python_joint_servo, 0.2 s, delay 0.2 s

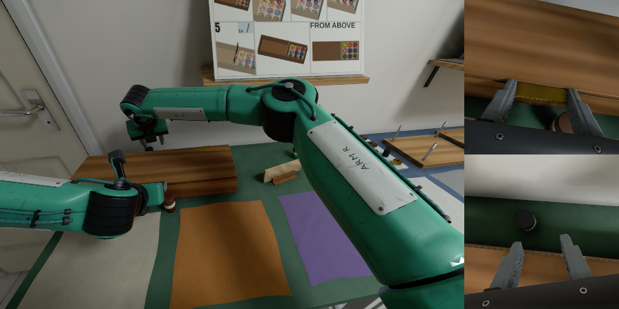R joints 105 -5 -105 60 -93 66 -124, 751 141 103, 48 10 -87, 21 -98 0, 46. L joints 113 38 -117 136 37 -77 107, 548 128 79, 81 -5 -58, -6 -100 1, 60. Torso joints 456. Base. Head -12 36. Camera 141 -17 463, 79 -17 -59, -21 -98 0
right.servo_j([1.841, -0.086, -1.834, 1.046, -1.625, 1.153, -2.159])
right.gripper.move(0.046)
left.servo_j([1.971, 0.670, -2.041, 2.379, 0.654, -1.353, 1.876])
left.gripper.move(0.060)
torso.move(0.456)
base.move(0.000, 0.000, 0.000)
head.move(-0.208, 0.627)

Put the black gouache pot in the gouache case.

right.servo_j([1.792, -0.198, -1.831, 0.855, -1.623, 1.138, -2.235])
left.servo_j([1.972, 0.672, -2.042, 2.382, 0.654, -1.352, 1.873])
left.gripper.move(0.057)
head.move(-0.206, 0.628)
